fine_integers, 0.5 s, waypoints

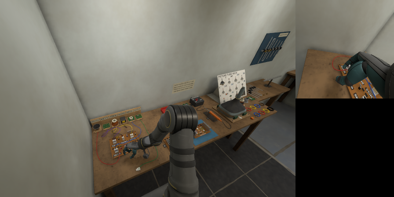R 407 91 845, -9 39 -92, 68 69 23, 17, tips 13 19 104, 13 60 105, 6 36 62. Base. Camera 20 125 1544, 74 -31 -59, -39 -92 0
40727,9087,84540,-10343,-26796,-5003,1694,1288,1869,10431,1259,6010,10502,553,3637,6243,0,0,0

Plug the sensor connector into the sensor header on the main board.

35486,1925,82633,-15178,-19610,-7529,1671,1249,1812,10450,1257,6016,10488,552,3639,6235,6,-3,-5
